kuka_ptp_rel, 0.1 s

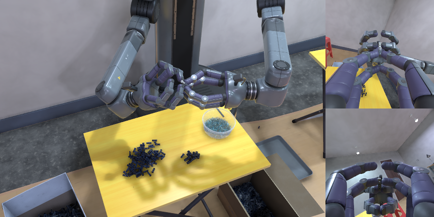R joints -10 -5 37 92 132 -93 20, 516 -284 854, 50 57 65, 86 -34 -37, 9, tips 22 -14 156, 22 13 156, -22 14 156, -22 -14 156. L joints 25 1 -35 72 105 -80 22, 504 -246 793, -38 -92 2, -86 37 35, 3, tips 22 11 175, 22 -11 176, -22 -7 175, -22 7 175. Torso joints 571. Camera 1151 -582 1441, -65 25 -71, 36 93 0

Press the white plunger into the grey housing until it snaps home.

R: GRIP(10.8)
L: GRIP(0.0)
